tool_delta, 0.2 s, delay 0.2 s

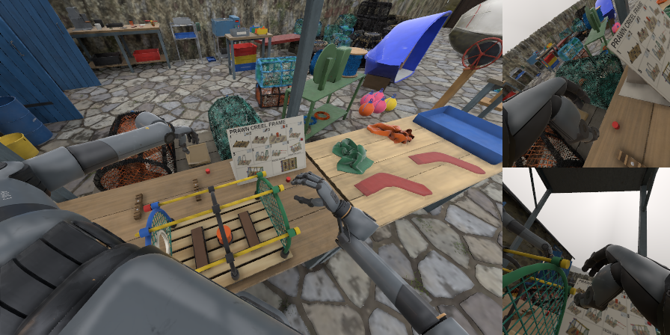R 163 493 341, -82 39 42, -18 -87 45, 47, tips 16 15 123, 26 78 125, 6 79 125, -15 79 121. L -281 513 602, 11 99 4, -30 7 -95, 53, tips 17 -12 123, 27 -81 125, 6 -82 125, -16 -82 121. Base. Camera 740, 0 74 67, 100 0 0

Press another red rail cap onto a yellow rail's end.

R500500500500500500501t500499500i500500500m500500500r500500500 L510471596494490503501t500500500i500500500r500500500 B500500500
